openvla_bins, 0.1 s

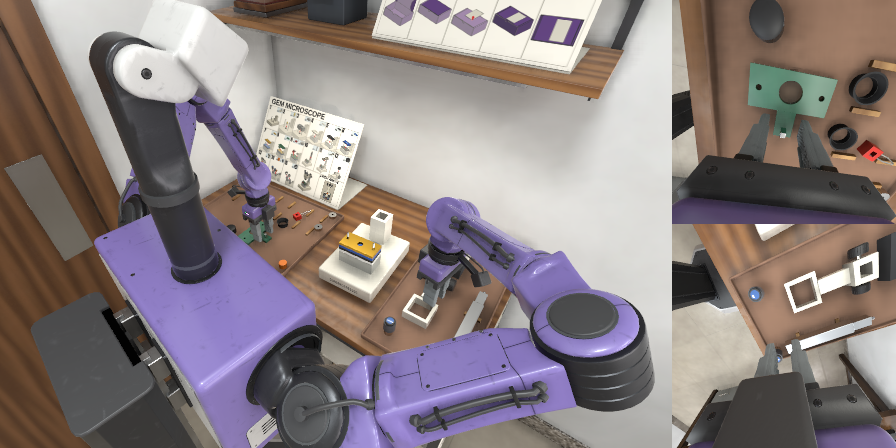R 211 153 813, 0 77 64, 72 -45 53, 22. L -228 28 1187, 0 77 64, 58 -52 63, 40. Base. Camera 812, 0 -77 -64

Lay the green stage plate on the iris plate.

128 128 128 128 128 128 60 128 129 129 129 128 128 109 128 128 128
